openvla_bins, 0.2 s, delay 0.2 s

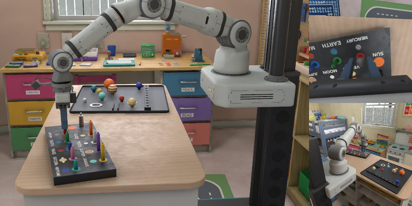R -316 72 1402, -1 95 30, -21 -29 93, 33. Base. Camera 553, 1 -95 -30

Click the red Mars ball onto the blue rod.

134 107 140 128 128 128 76 128 128 128
